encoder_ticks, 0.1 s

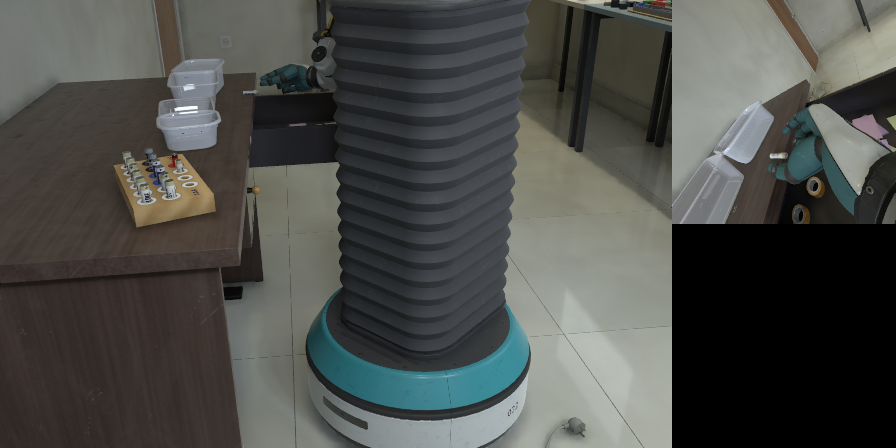R joints -62 32 107 119 85 41, -16 -532 769, 73 -65 -21, -67 -74 -1, 33, tips 15 14 124, 15 79 125, 6 43 74, -9 40 65, -21 39 59. Torso joints 343. Base. Camera 1106 797 1141, -65 -63 -42, -68 73 -3
1344,2407,3271,3402,3013,2515,33,15,14,124,15,79,125,6,43,74,-9,40,65,-21,39,59,343,0,0,2048

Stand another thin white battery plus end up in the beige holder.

1346,2407,3267,3402,3011,2516,32,15,14,124,15,80,125,6,43,74,-9,40,65,-21,39,59,343,0,0,2048
